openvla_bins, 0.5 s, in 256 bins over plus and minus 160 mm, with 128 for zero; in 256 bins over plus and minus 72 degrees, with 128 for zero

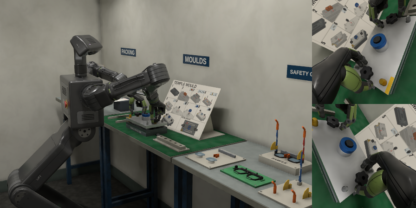R -5 89 2118, 0 97 22, 40 -21 89, 47, tips 15 15 124, 24 78 125, 6 77 125, -10 40 66, -21 39 59. L -112 50 2277, 0 98 18, -99 -2 10, 46, tips 15 -16 125, 24 -77 126, 7 -77 126, -10 -40 66, -22 -39 60. Base. Camera 600, -1 -98 -20

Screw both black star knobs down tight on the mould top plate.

128 128 128 127 74 115 120 128 129 128 128 128 128 128 128 128 128 128 128 128 128 128 128 128 128 129 74 118 122 128 128 128 128 128 128 128 128 128 128 128 128 128 128 128 128 128 128
